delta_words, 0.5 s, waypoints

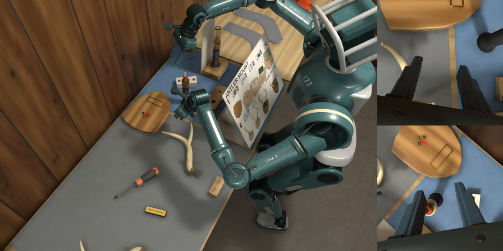R -68 925 1001, -41 90 -15, -40 -3 91, 39. L -44 1058 820, -34 86 38, 69 -5 72, 47. Base. Camera 1187, -1 82 58, 100 1 0

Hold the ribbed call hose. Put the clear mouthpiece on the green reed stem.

R right 27 up 44 away 185 tipnear 10 ccw 10 tipleft 8 open 19 L left 4 down 2 away 47 tipaway 15 cw 25 tipleft 4 open 13 B500500500
